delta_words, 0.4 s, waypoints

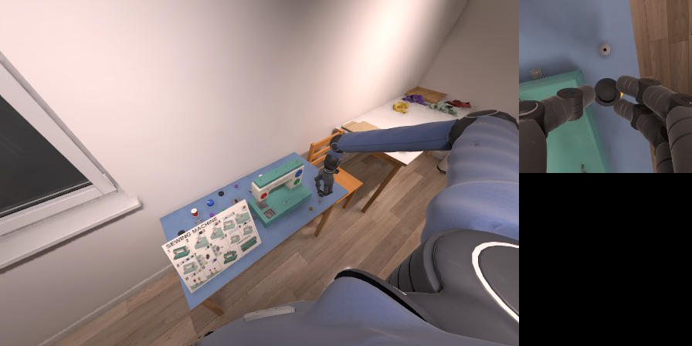R 382 855 691, 0 100 1, 32 1 -95, 22, tips 0 -23 176, 15 21 177, -15 21 178. Base. Head -20 45. Camera 1746, 0 71 70, 100 0 0

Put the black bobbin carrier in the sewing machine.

R left 94 up 32 near 47 cw 31 close 15t500506498i500496499m500496499 B500500500
